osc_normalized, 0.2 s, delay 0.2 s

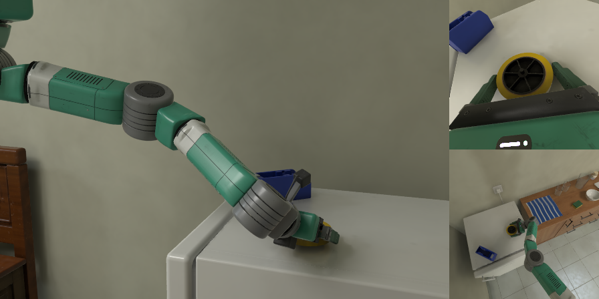R 520 444 20, -22 85 -47, 97 25 0, 110. Base. Camera 1053 -274 370, -72 66 -20, 67 74 1

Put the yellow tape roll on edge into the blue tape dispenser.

[0.000, 0.000, 0.000, 0.000, 0.000, 0.000, -0.61, 0.000, 0.000, 0.000]
